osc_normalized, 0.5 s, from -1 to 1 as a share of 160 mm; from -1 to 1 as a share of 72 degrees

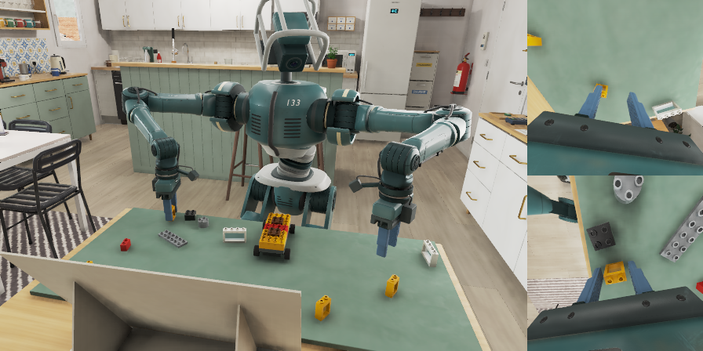R 406 -228 34, 0 0 -100, 92 38 0, 46. L 451 409 109, -1 1 -100, -95 30 1, 46. Base. Camera 1196 424 546, -86 -37 -36, -40 92 1

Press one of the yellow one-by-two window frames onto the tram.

[0.000, 0.000, 0.000, 0.000, 0.000, 0.000, 0.65, 0.000, 0.000, 0.000, 0.000, 0.000, 0.000, 0.17, 0.000, 0.000, 0.000]
